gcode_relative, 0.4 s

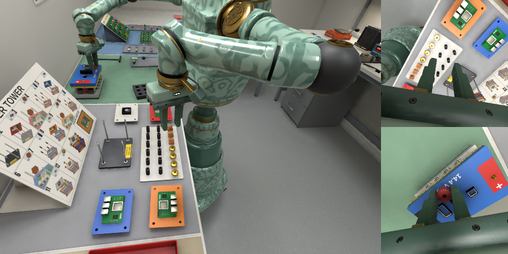R 513 -266 994, -1 0 -100, 58 81 0, 23. L 292 391 1125, 0 0 -100, 98 19 0, 28. Base. Camera 407 806 1488, -29 -70 -65, -95 31 9

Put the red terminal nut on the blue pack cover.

T1 G91 G1 X56.1 Y54.3 Z-0.5 A-0.1 B0.4 C7.3 S13.2
